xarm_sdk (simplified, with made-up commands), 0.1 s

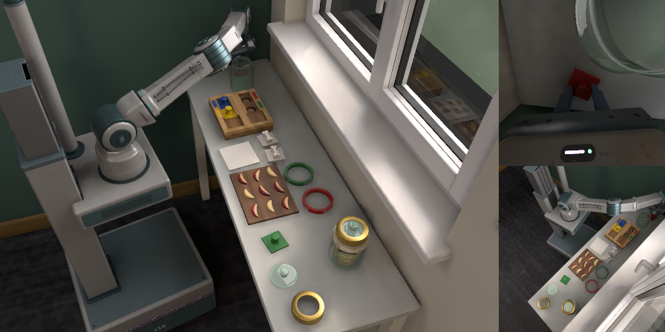R 648 328 28, 0 0 -100, -100 -5 0, 36. Base. Camera -58 -1118 1079, 32 63 -71, 89 -46 -1
arm.set_servo_cartesian([647.7, 328.3, 28.3, 179.8, -0.1, -87.3])
arm.set_gripper_position(275)
base.move(0.0, 0.0, 0.0)

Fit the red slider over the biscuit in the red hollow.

arm.set_servo_cartesian([647.9, 328.4, 27.4, 179.9, -0.1, -87.3])
arm.set_gripper_position(121)
base.move(-0.1, 0.0, 0.0)
